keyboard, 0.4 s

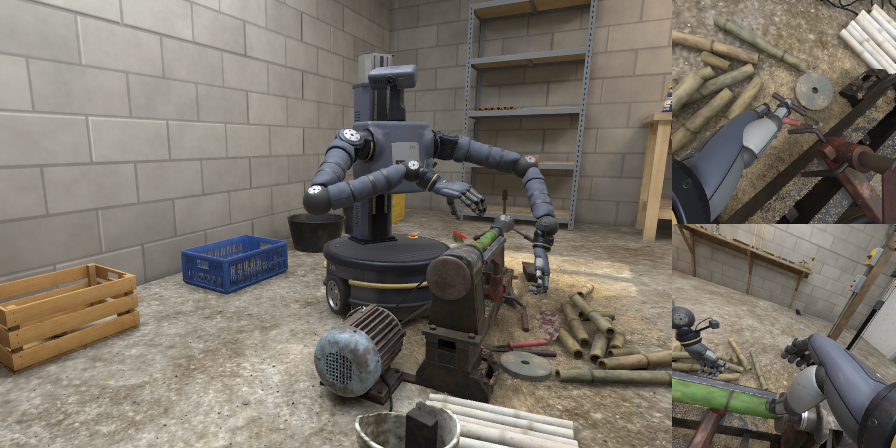R 414 210 1282, 49 87 7, 70 -34 -62, 67, tips 15 6 124, 21 88 126, 4 88 125, -12 89 122, -27 91 108. L 641 472 1389, -76 65 7, -47 -62 63, 0, tips 65 -95 80, 23 -92 106, 5 -84 111, -13 -78 106, -31 -69 91. Base. Camera 679, 0 19 98, 100 0 0

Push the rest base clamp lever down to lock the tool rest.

L> d37 r55 s29 i1 l1 index 0 3 -1 B 0 0 0.1
